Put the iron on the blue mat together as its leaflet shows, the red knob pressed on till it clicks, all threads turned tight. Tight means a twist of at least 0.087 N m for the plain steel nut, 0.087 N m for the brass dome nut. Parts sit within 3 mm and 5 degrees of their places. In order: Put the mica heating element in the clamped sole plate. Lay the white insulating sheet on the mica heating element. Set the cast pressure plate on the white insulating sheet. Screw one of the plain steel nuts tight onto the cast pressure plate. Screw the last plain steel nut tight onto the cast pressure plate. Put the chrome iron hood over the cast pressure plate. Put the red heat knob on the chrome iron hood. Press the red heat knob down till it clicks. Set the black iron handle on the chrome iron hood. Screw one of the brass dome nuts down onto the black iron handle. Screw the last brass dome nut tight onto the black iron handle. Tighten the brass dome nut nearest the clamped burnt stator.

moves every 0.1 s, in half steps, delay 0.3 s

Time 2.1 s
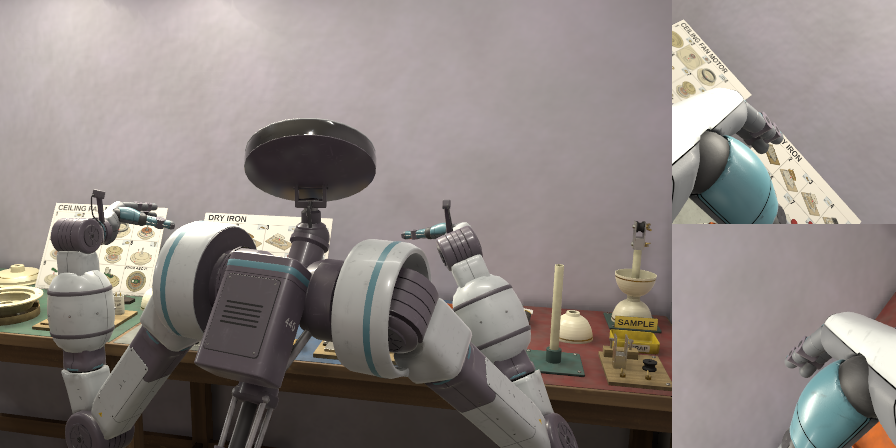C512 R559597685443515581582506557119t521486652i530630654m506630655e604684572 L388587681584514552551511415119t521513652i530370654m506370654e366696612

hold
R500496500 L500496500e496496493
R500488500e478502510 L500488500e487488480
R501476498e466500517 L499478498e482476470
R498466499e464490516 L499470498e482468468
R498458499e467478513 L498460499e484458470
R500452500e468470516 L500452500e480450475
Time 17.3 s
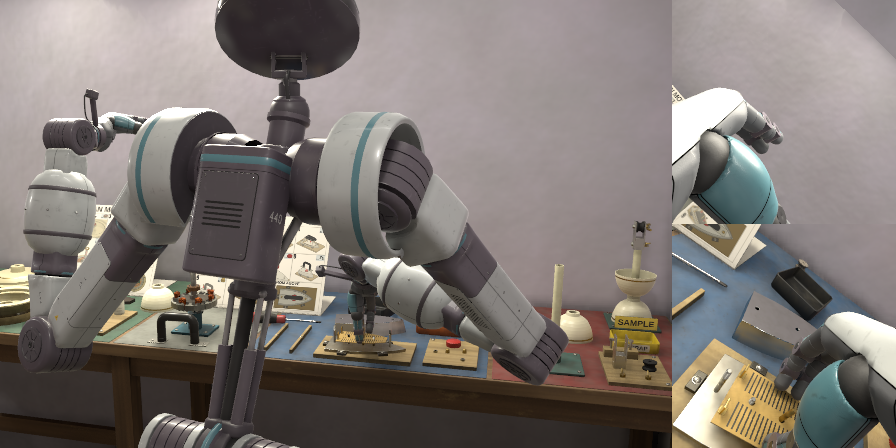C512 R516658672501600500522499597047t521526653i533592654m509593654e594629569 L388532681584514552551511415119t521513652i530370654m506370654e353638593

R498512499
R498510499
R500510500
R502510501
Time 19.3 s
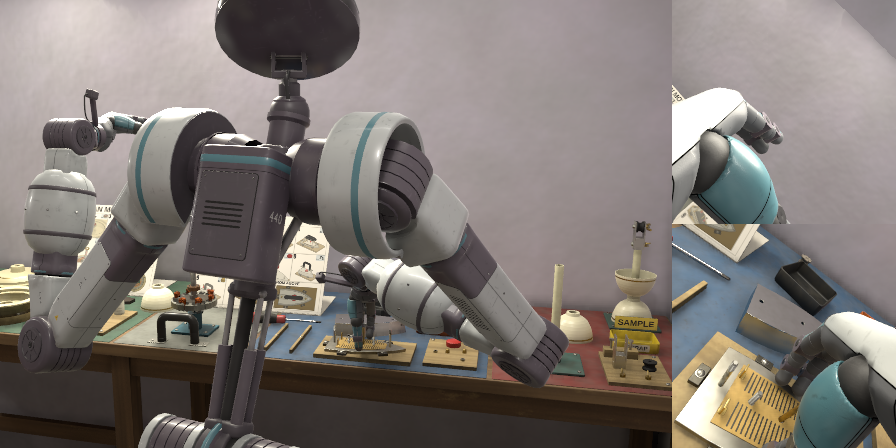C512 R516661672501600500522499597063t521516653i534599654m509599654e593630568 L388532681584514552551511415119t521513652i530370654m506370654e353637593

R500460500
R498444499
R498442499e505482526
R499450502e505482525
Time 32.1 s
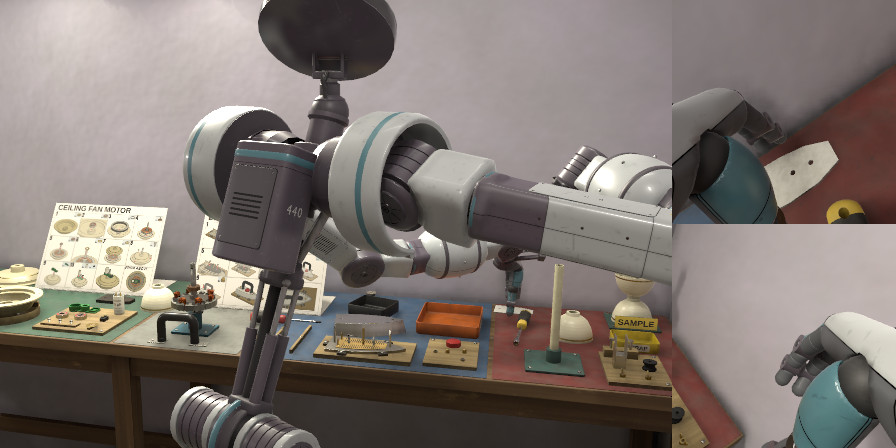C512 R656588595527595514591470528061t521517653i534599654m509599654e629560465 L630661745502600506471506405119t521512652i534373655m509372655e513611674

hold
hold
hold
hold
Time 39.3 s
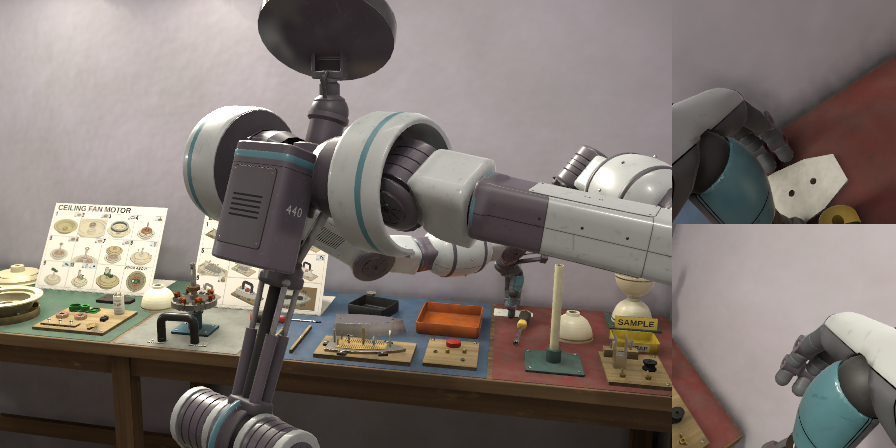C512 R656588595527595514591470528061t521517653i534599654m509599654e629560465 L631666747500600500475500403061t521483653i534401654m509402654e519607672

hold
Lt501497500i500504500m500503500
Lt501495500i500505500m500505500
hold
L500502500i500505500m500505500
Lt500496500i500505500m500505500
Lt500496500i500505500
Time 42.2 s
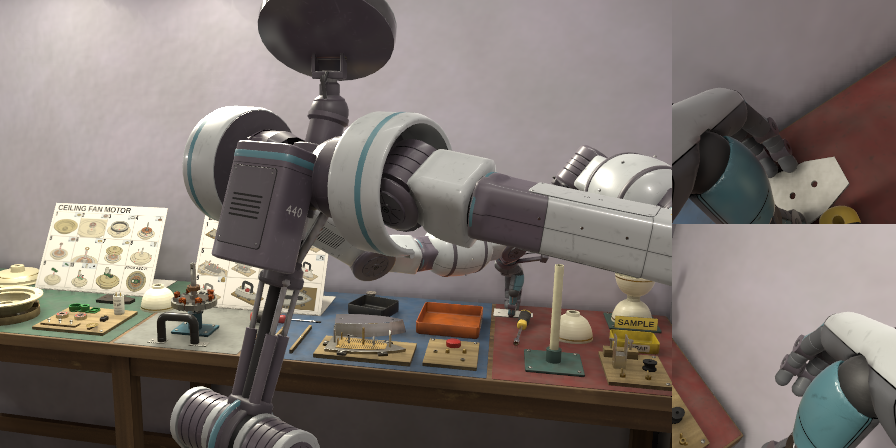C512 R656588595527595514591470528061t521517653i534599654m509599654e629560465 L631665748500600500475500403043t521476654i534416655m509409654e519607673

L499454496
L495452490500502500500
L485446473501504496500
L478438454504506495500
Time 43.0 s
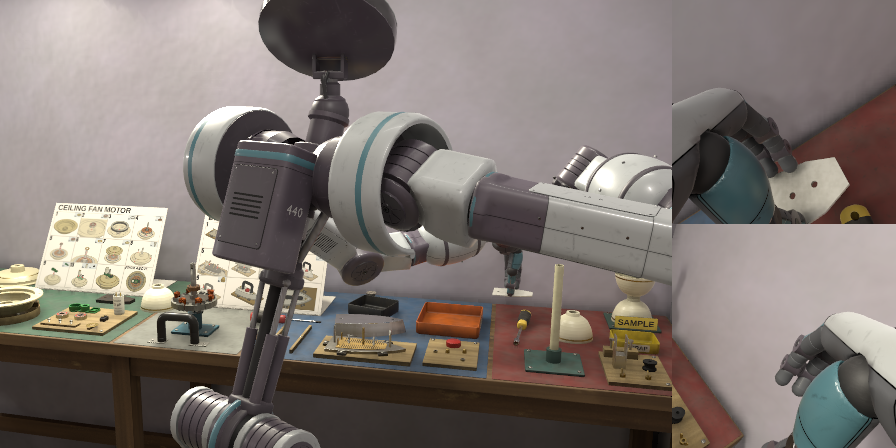C512 R656588596527595514591470528061t521517653i534599654m509599654e629560465 L627644739505600504471505404043t521476654i534416655m509409654e508613676

L462456418504510495500e451536496
L461464413504512495500e452536494
L458474410501514496500
L456478410501514496500
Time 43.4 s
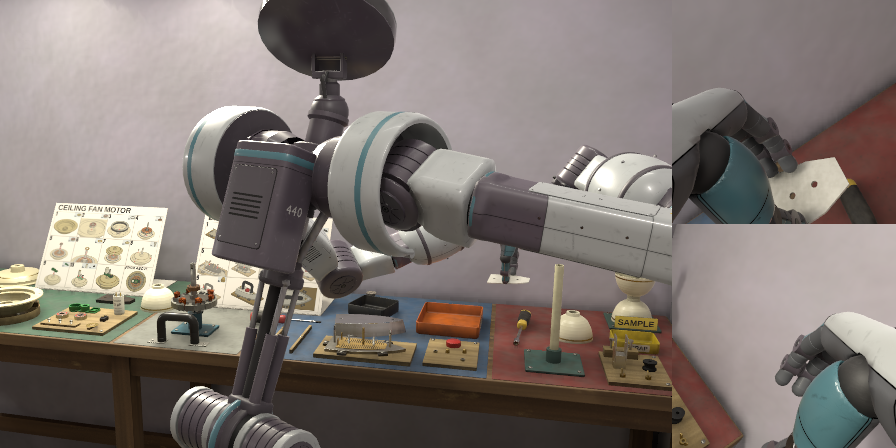C512 R656588595527595514591470528061t521517653i534599654m509599654e629559465 L619631723511599508465512407043t521476654i534416655m509409654e496621677

L456484408503512497500
L458484408503512497500e458530487
L460484411503512497500e461524491
L462486418503512497500e465522490
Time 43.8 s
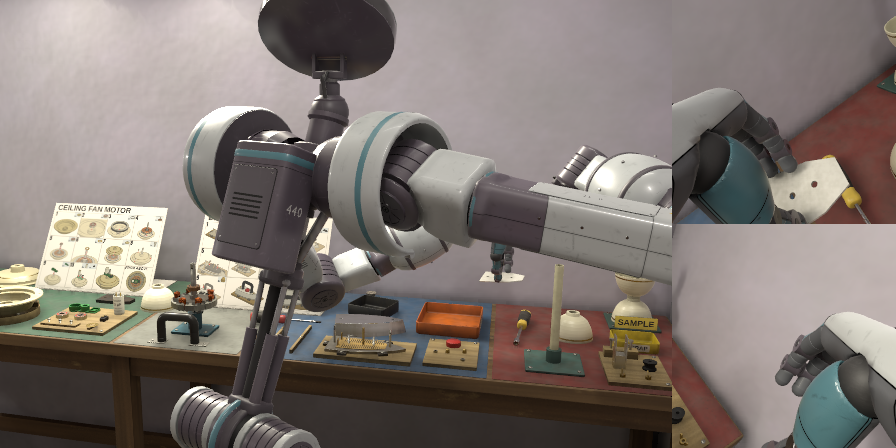C512 R656588595527595514591470528061t521517653i534599654m509599654e629560465 L609626704516598510456516412043t521476654i534416655m509409654e485630674

L469490435501510498500e476518489
L478492454500508500500e485510494
L488498476
hold
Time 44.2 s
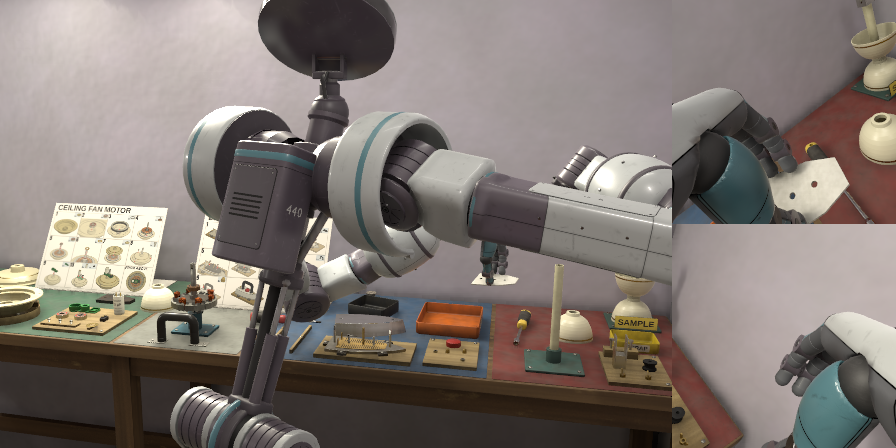C512 R656588595527595514591470528061t521517653i534599654m509599654e629560465 L601623687520597512450520416043t521476654i534416655m509409654e478635672

hold
hold
B499500501
B493504509
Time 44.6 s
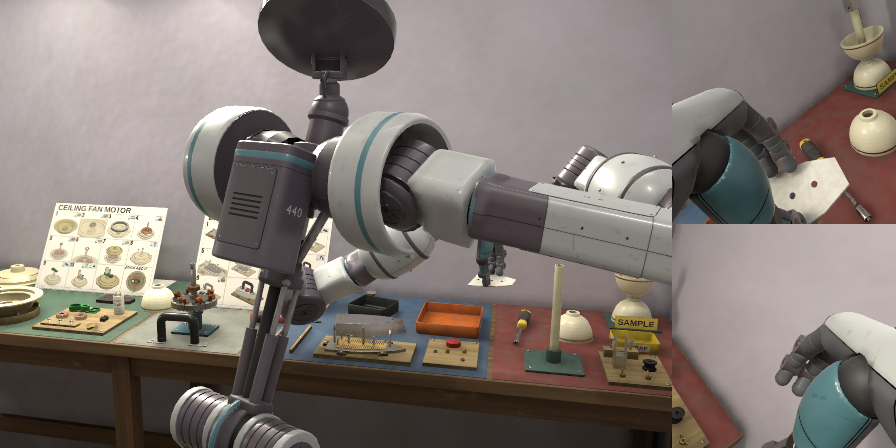C512 R656588595527595514591470528061t521517653i534599654m509599654e629560465 L599622684520597511448520417043t521476654i534416655m509409654e477635671

L501498498 B481510523
B468516539
B457521552
B450524560
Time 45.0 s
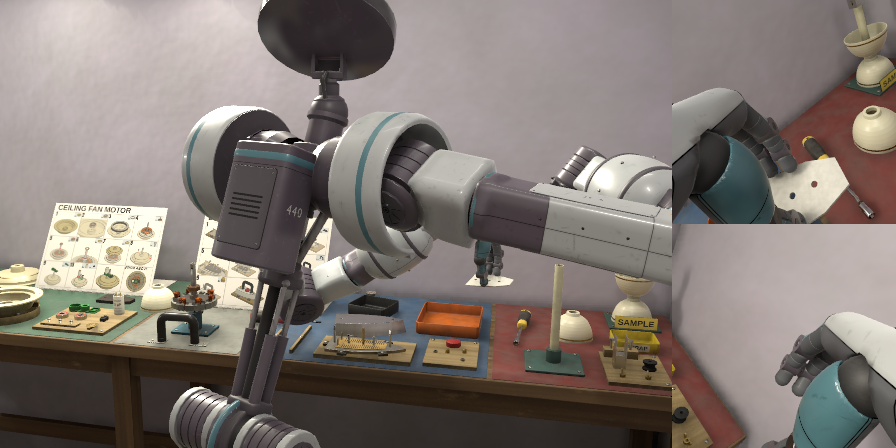C512 R651589602526595515590471532061t521517653i534599654m509599654e628560468 L590623687518598512452519415043t521476654i534416655m509409654e470635670

B447525564
L501500498 B448524562
B453521556
B463517546
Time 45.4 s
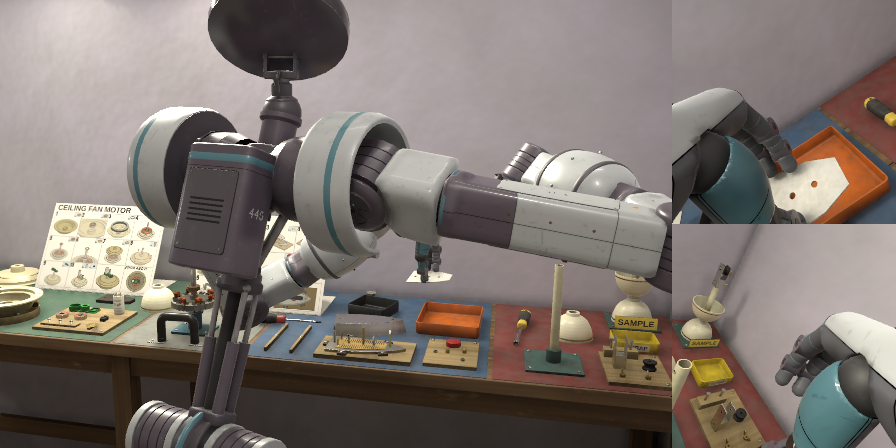C512 R615588621524595519583470548061t521517653i534599654m509599654e620560486 L540622694517597515468520407043t521476654i534416655m509409654e430635656

B475512532
B488506516
hold
hold
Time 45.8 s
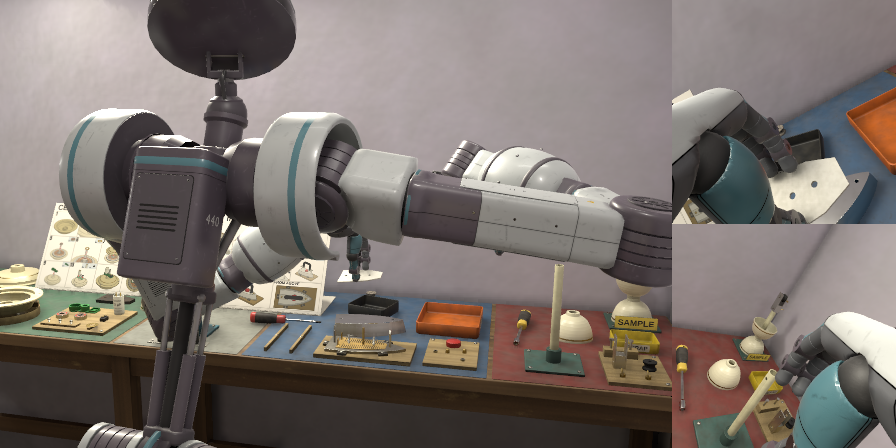C512 R591587629521595522576469557061t521517653i534599654m509599654e611560498 L507622693515597517480520404043t521476654i534416655m509409654e399635640

hold
hold
hold
hold
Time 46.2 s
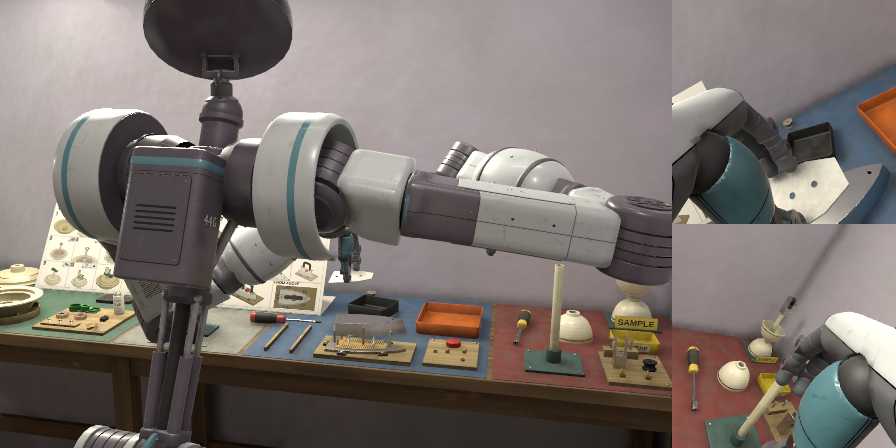C512 R593589631520595522576470557061t521517653i534599654m509599654e611560499 L509623694514597517480520404043t521476654i534416655m509409654e398635640

hold
hold
hold
L505506485497500503500
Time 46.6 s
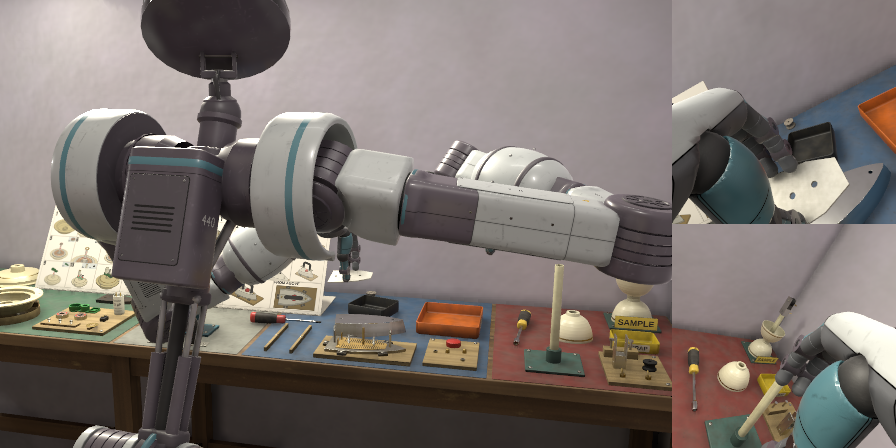C512 R592588630521595522576470557061t521517653i534599654m509599654e611560499 L508622694515597517480520404043t521476654i534416655m509409654e398635639

L512514468494500505500
L521526452489502507500
L526534441486502511500
L527544437485502514500
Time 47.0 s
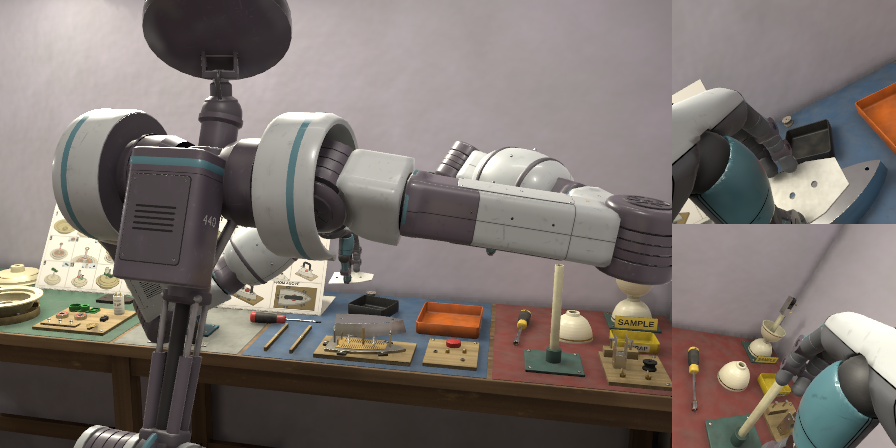C512 R592588630521595522576470557061t521517653i534599654m509599654e611560499 L509624690513598515480518404043t521476654i534416655m509409654e399636639

L526548439485502514500
L520548454486500511500e525508485
L513546470491500508500
L504546487494500505500
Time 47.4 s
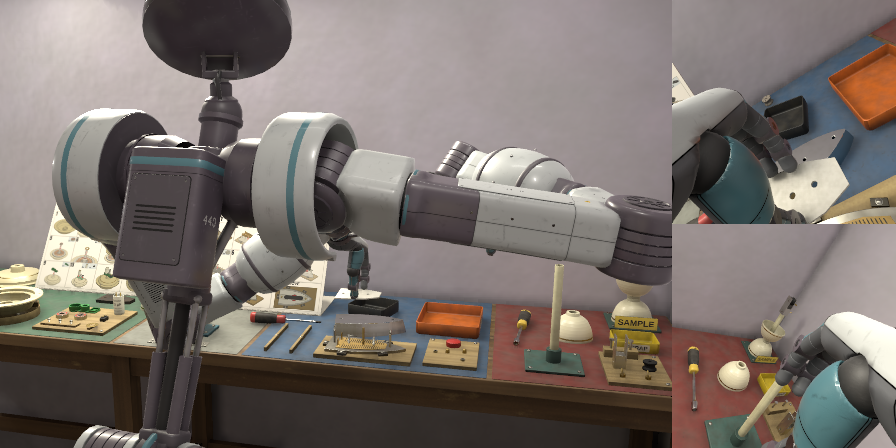C512 R592588630521595522576470557061t521517653i534599654m509599654e611560499 L514633677504600505477506403043t521476654i534416655m509409654e407639634

L502546492
L501540498
L500534500499500502500
L500520500
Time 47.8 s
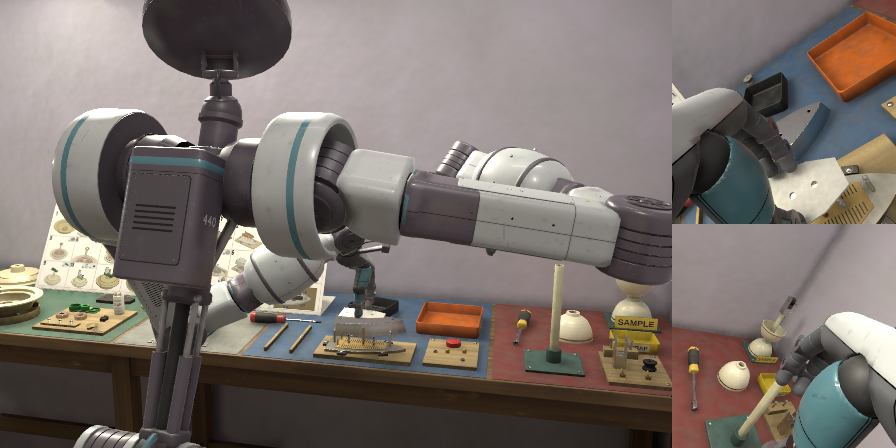C512 R592588630521595522576470557061t521517653i534599654m509599654e611560499 L516644672500600500477500403043t521476654i534416655m509409654e408641631

hold
hold
hold
L500500500
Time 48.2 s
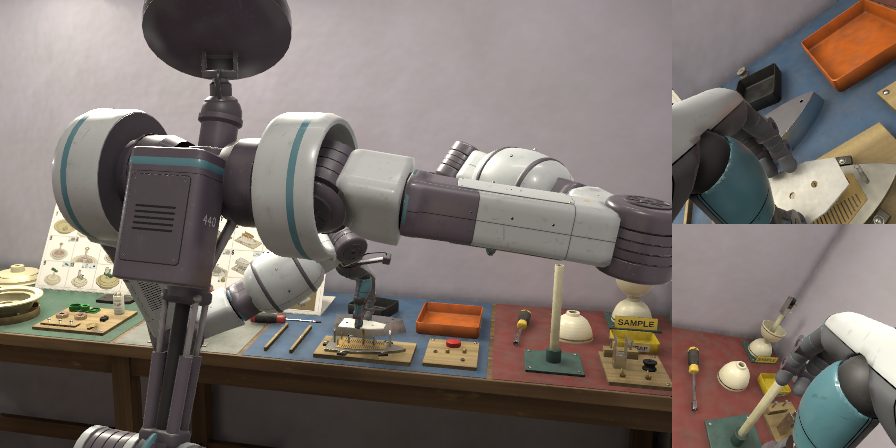C512 R592588630521595522576470557061t521517653i534599654m509599654e611560499 L516648672499600500477500403043t521476654i534416655m509409654e407642629

L502502499501500498500
L505504497502498499500
L506504495502498499500
L504506495502498499500
L501508498
L500510500
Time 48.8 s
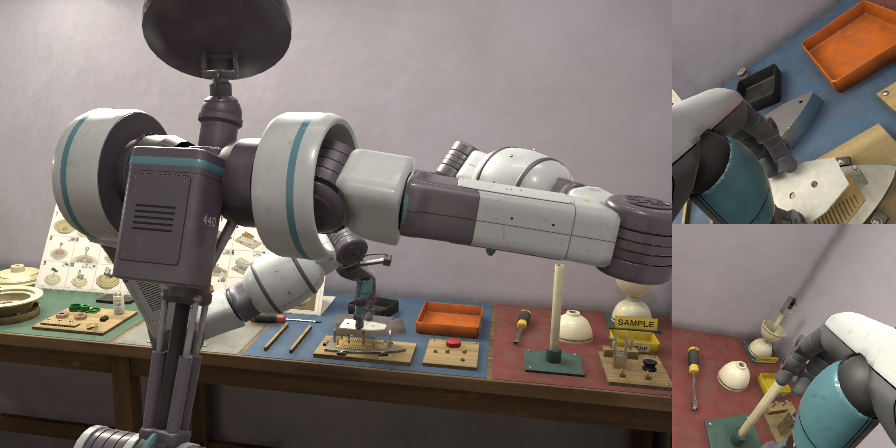C512 R592588630521595522576470557061t521517653i534599654m509599654e611560499 L517648672500600501478501402043t521476654i534416655m509409654e407643628

L500510500
L500512500
L500512500
L500510500
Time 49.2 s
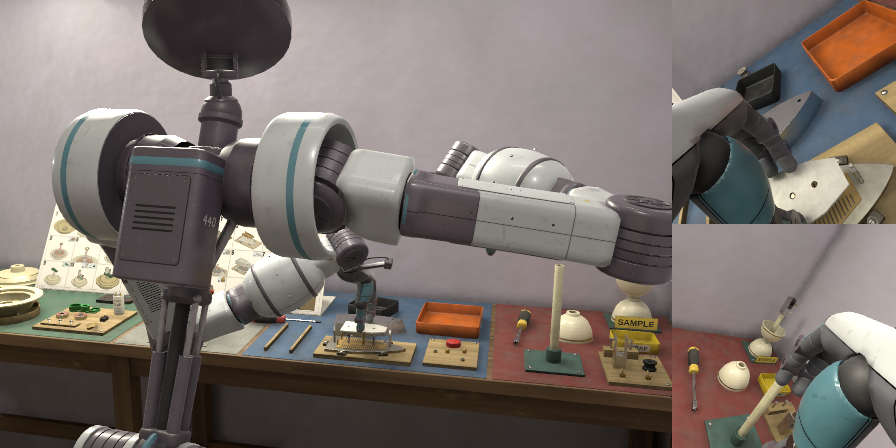C512 R592588630521595522576470557061t521517653i534599654m509599654e611560499 L517651672501600502478502402043t521476654i534417655m509409654e406643627

L500510500
L499510502e493500502
L500510500e493500502
L500510500
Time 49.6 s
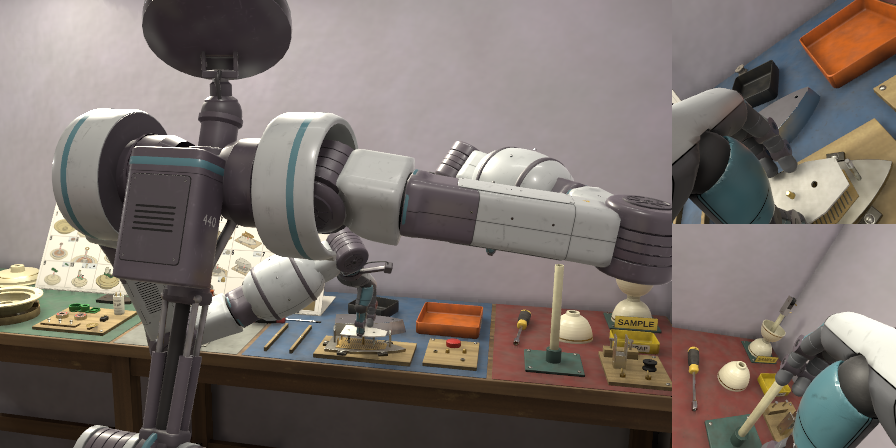C512 R592588630521595522576470557061t521517653i534599654m509599654e611560499 L517653672500600502479502402043t521476654i534417655m509409654e406644627

L500512500
L500510500
L500510500
L500510500
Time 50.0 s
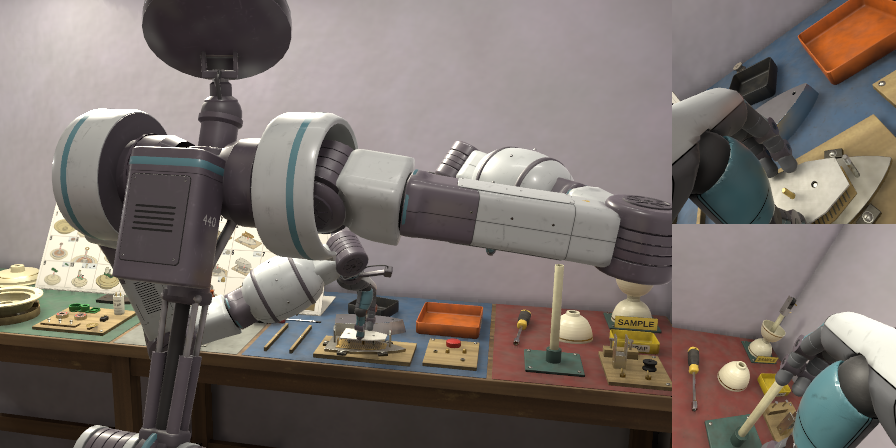C512 R592588630521595522576470557061t521517653i534599654m509599654e611560499 L517655672500600502479502402043t521477654i534417655m509409654e405644627

L500512500
L500512500
L500512500
L500510500
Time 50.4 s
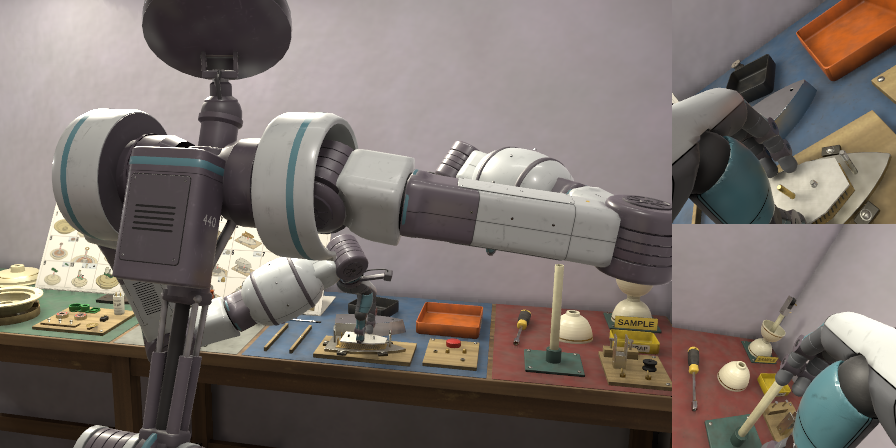C512 R592588630521595522576470557061t521517653i534599654m509599654e611560499 L517658672500600502479502402043t521477654i534417655m509409654e404645626

L500510500
L500512500
L500512500
L500500500
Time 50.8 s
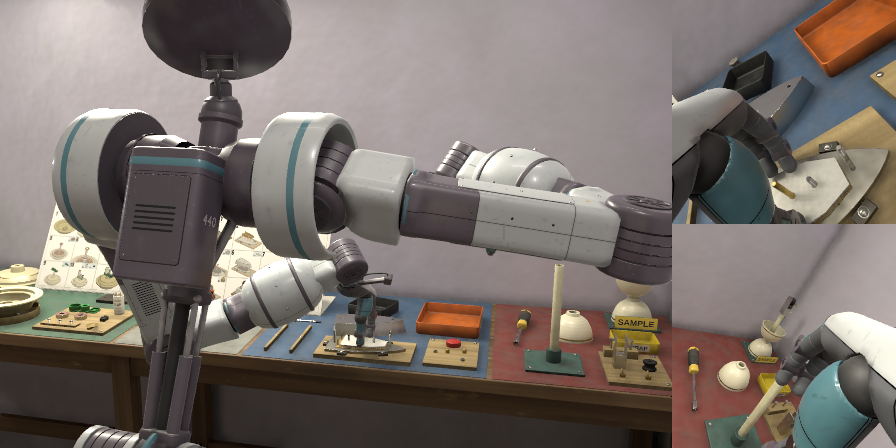C512 R592588630521595522576470557061t521517653i534599654m509599654e611560499 L517660672501600502479502402043t521477654i534417655m509409654e404645625

hold
hold
hold
hold
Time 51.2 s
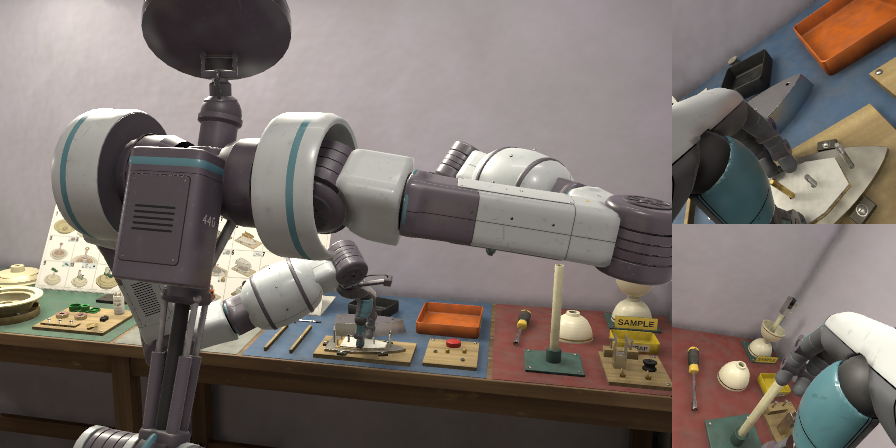C512 R592588630521595522576470557061t521517653i534599654m509599654e611560499 L517660672501600502479502402043t520477654i534417655m509409654e404646625

hold
L500500500
Lt502490498i499502499m500503499
Lt501498499i500494500m500499500
Lt501503500i500488500m500495500
Lt501504500i500487500m500495500
Lt500505500i500492500
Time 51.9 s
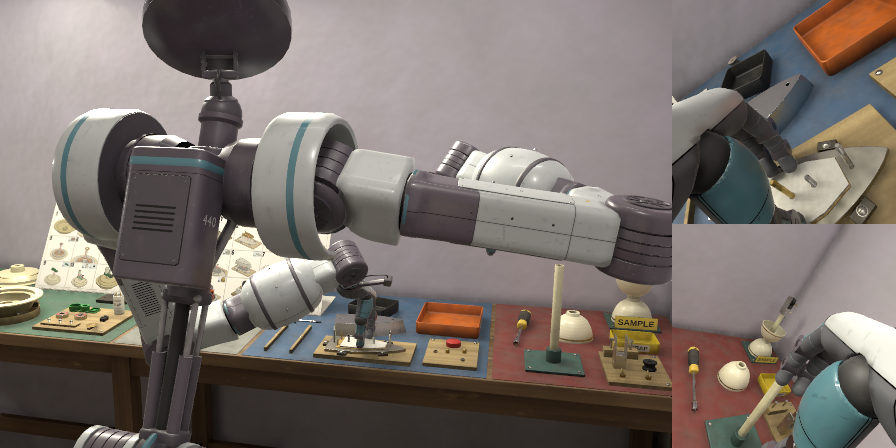C512 R592588630521595522576470557061t521517653i534599654m509599654e611560499 L517660672501600502479502402044t521476653i534414655m509408654e404646625

Lt500503500
hold
L500496500
L500484500
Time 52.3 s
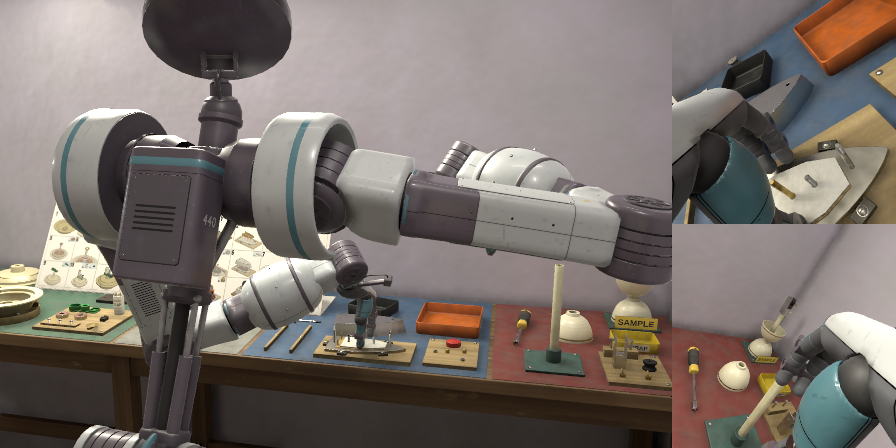C512 R592588630521595522576470557061t521517653i534599654m509599654e611560499 L517660672501600502479502402056t521480653i534404655m509404654e404646625

L500466500
L500450500
L501440498
L500446500e515484519
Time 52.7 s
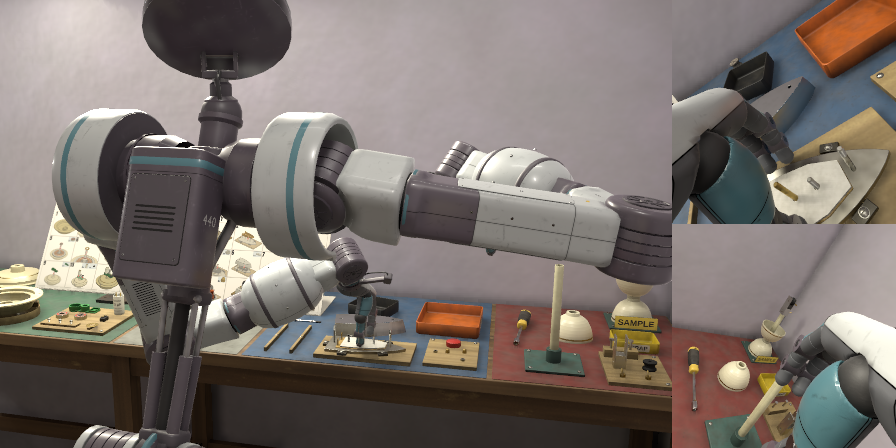C512 R592588630521595522576470557061t521517653i534599654m509599654e611560499 L517656672501600502479502402057t521481653i534404655m509404654e405645625

L500460500e511486518
L500480500
L500494500
hold
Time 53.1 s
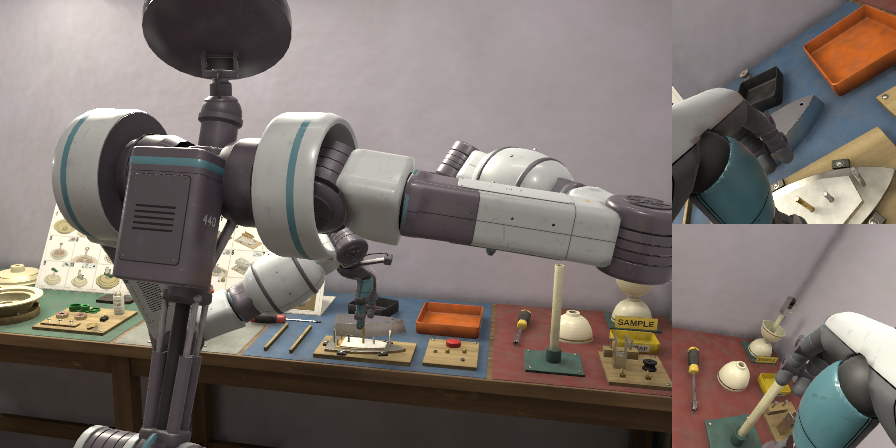C512 R592588630521595522576470557061t521517653i534599654m509599654e611560499 L517645672501600502478502402057t521481653i534404655m509404654e408642629

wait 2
Lt500503501i499495501m499506498
Lt500513502i495484502m498525485
Lt500524500i494476500m498535466
Lt500528498i493473497m500533449
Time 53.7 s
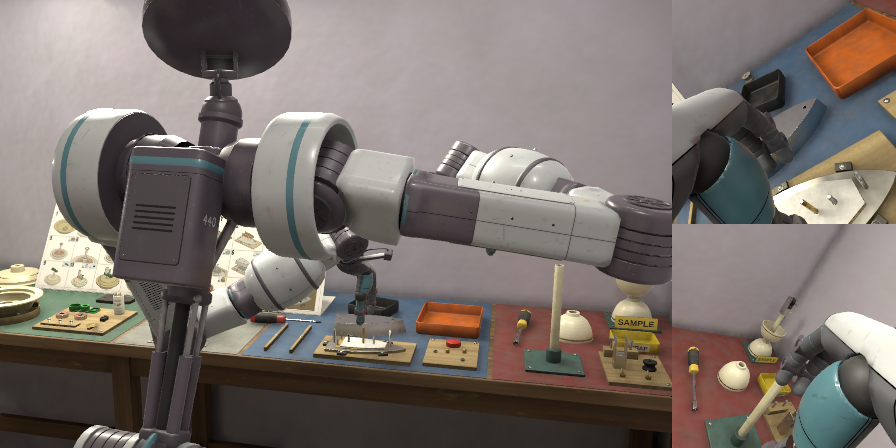C512 R592588630521595522576470557061t521517653i534599654m509599654e611560499 L517644672501600502478502402057t521481653i534403655m509404654e408642629

Lt500521497i492482496m501519459
hold
Lm501503491
Lm500500493
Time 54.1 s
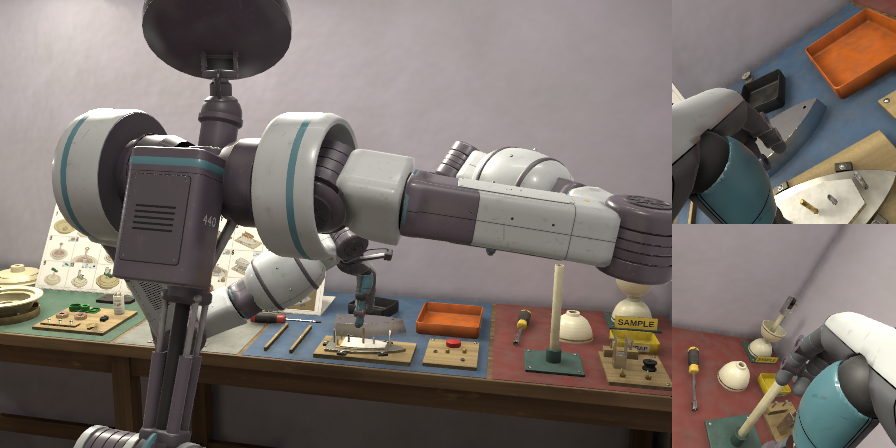C512 R592588630521595522576470557061t521517653i534599654m509599654e611560499 L517644672501600502478502402081t521510653i526373654m508444605e408642629

hold
hold
hold
L483486508501500498500t500497501i499510502
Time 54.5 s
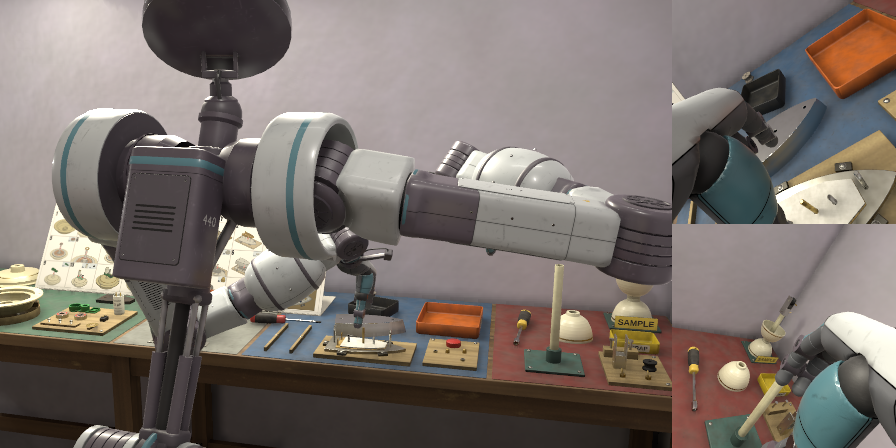C512 R592588630521595522576470557061t521517653i534599654m509599654e611560499 L517644672501600502478502402085t521513652i522371653m508446594e408642629

L464470516503500497500t500494501i499513502
L442456527506500495500t500491501i499515501
L427448535508502494500t500489500i500512500e436490521
L418444538508502494500t500489500i500511500e427484522
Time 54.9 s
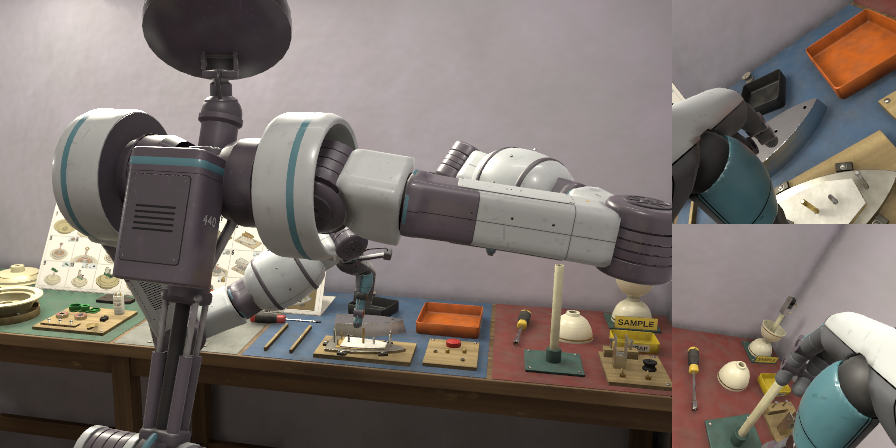C512 R592588630521595522576470557061t521517653i534599654m509599654e611560499 L513641673502600503478503402078t521511653i521379654m508445593e405642630

L413446539507500496500t500489500i500511496e425482520
L413450541507500498500t500489500i501510491e425482515
L412456543507500498500t500490499i500505495e423482513
L410456544507500498500t501490493i501502495e422480510
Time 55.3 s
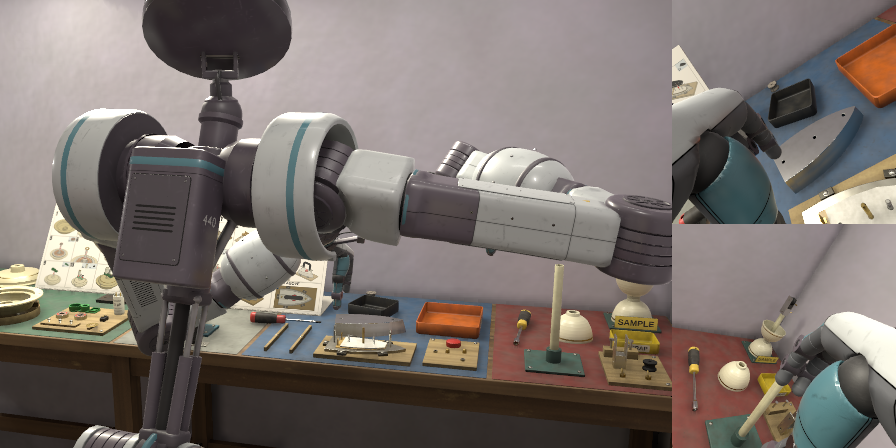C512 R592588630521595523576470557061t521517653i534599654m509599654e611559499 L496630681506599509478510403057t521497653i521395654m508445593e390639634

L408460544506500500500t501491496i501505498e419478507
L406464543506500500500t501483500i503518495m500500497e418474503
L405470545t499503502i500499500m501500500e417474498
L405474547504500501500t500502495m500500501e418472495
